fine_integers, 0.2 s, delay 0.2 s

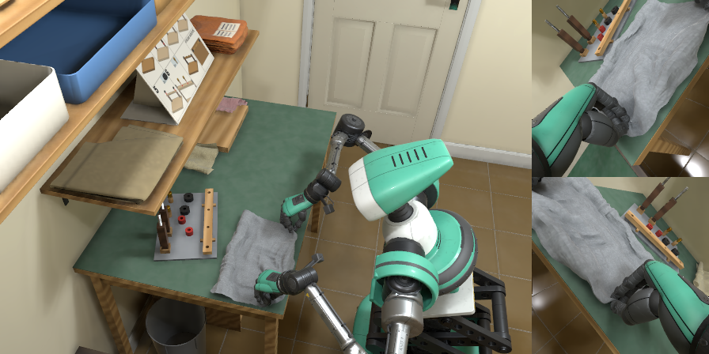R 500 -13 23, 3 2 -100, 93 38 4, 0, tips 16 37 124, 22 50 126, 4 50 126, -12 47 122, -28 49 109. L 503 260 22, 4 -1 -100, -91 42 -4, 0, tips 15 -41 123, 22 -51 125, 4 -50 124, -12 -47 122, -28 -49 109. Base. Camera 309 1105 1286, 18 -72 -67, -97 -25 0
50017,-1251,2340,17443,25909,508,0,1591,3655,12381,2163,5035,12567,419,5002,12564,-1246,4708,12206,-2761,4899,10919,50273,26030,2199,-16722,26272,-443,0,1545,-4122,12264,2236,-5145,12519,435,-5044,12410,-1240,-4689,12153,-2754,-4876,10916,0,0,0

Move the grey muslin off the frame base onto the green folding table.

50028,-1236,2341,17439,25918,503,1616,1483,2467,12485,2139,6857,12673,411,6908,12668,-1345,7133,12203,-2884,7137,11041,50269,26016,2180,-16699,26274,-450,1731,1542,-2420,12366,2225,-7150,12634,430,-6648,12512,-1440,-7431,12368,-2876,-7113,11037,4,-13,0
